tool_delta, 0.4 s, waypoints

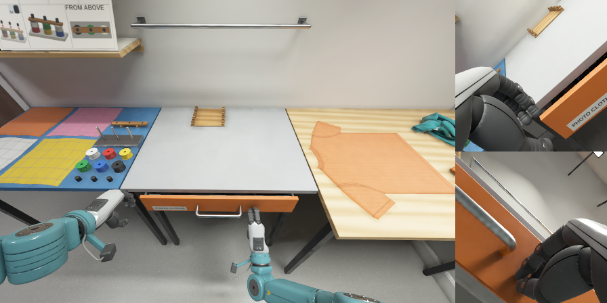R 89 623 307, 0 28 96, 0 -96 28, 0, tips 14 40 123, 22 49 124, 4 49 125. L -284 476 231, 0 98 21, -1 21 -98, 30, tips 15 -25 124, 21 -69 125, 4 -70 125. Base. Head 0 45. Camera 1293, 0 71 71, 100 0 0

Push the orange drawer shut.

R500503512500500500500t501503499i500501500m500500500 L500500500499500500501t500500500i500500500m500500500 B500500500 E500500
